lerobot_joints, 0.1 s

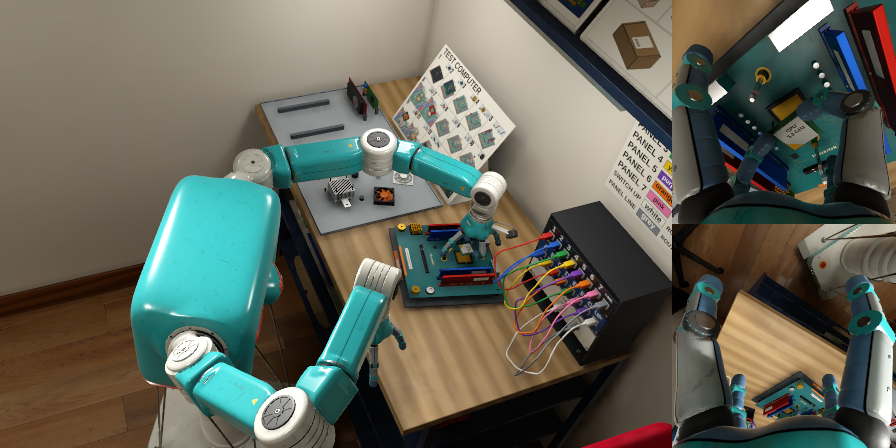R joints 123 66 -82 114 -55 92 149, 367 -177 242, 0 -1 -100, -24 97 -1, 126, tips 0 -73 123, 72 0 123, 0 72 123, -72 0 123. L joints 92 43 -76 51 -85 91 -42, 630 269 69, 1 0 -100, 36 -93 1, 32, tips 0 24 111, 79 0 120, 0 -22 111, -79 0 120. Torso joints 315. Base. Camera 312 -854 1326, -2 68 -73, 99 9 5
{"right_j1.pos": 123.2, "right_j2.pos": 66.4, "right_j3.pos": -81.8, "right_j4.pos": 113.6, "right_j5.pos": -54.8, "right_j6.pos": 92.4, "right_j7.pos": 149.5, "right_grip.pos": 100, "right_thumb_x.pos": 0.0, "right_thumb_y.pos": -72.6, "right_thumb_z.pos": 123.2, "right_index_x.pos": 72.4, "right_index_y.pos": 0.0, "right_index_z.pos": 123.3, "right_middle_x.pos": 0.0, "right_middle_y.pos": 72.4, "right_middle_z.pos": 123.3, "right_ring_x.pos": -72.4, "right_ring_y.pos": 0.0, "right_ring_z.pos": 123.3, "left_j1.pos": 92.4, "left_j2.pos": 42.7, "left_j3.pos": -75.5, "left_j4.pos": 50.7, "left_j5.pos": -85.1, "left_j6.pos": 90.6, "left_j7.pos": -42.2, "left_grip.pos": 25, "left_thumb_x.pos": 0.0, "left_thumb_y.pos": 23.9, "left_thumb_z.pos": 111.1, "left_index_x.pos": 78.6, "left_index_y.pos": 0.0, "left_index_z.pos": 120.0, "left_middle_x.pos": 0.0, "left_middle_y.pos": -21.5, "left_middle_z.pos": 111.3, "left_ring_x.pos": -79.2, "left_ring_y.pos": 0.0, "left_ring_z.pos": 120.1, "t1.pos": 315.4, "forward.pos": 0.0, "left.pos": 0.0, "turn_left.pos": 0.0}

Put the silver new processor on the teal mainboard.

{"right_j1.pos": 123.2, "right_j2.pos": 66.4, "right_j3.pos": -81.8, "right_j4.pos": 113.6, "right_j5.pos": -54.8, "right_j6.pos": 92.4, "right_j7.pos": 149.5, "right_grip.pos": 100, "right_thumb_x.pos": 0.0, "right_thumb_y.pos": -72.5, "right_thumb_z.pos": 123.2, "right_index_x.pos": 72.3, "right_index_y.pos": 0.0, "right_index_z.pos": 123.3, "right_middle_x.pos": 0.0, "right_middle_y.pos": 72.3, "right_middle_z.pos": 123.3, "right_ring_x.pos": -72.3, "right_ring_y.pos": 0.0, "right_ring_z.pos": 123.3, "left_j1.pos": 90.9, "left_j2.pos": 42.4, "left_j3.pos": -75.8, "left_j4.pos": 51.0, "left_j5.pos": -85.6, "left_j6.pos": 89.1, "left_j7.pos": -42.1, "left_grip.pos": 14, "left_thumb_x.pos": 0.0, "left_thumb_y.pos": 20.3, "left_thumb_z.pos": 109.6, "left_index_x.pos": 78.7, "left_index_y.pos": 0.0, "left_index_z.pos": 119.9, "left_middle_x.pos": 0.0, "left_middle_y.pos": -15.5, "left_middle_z.pos": 108.7, "left_ring_x.pos": -79.2, "left_ring_y.pos": 0.0, "left_ring_z.pos": 120.1, "t1.pos": 315.5, "forward.pos": -0.2, "left.pos": 0.0, "turn_left.pos": 0.0}
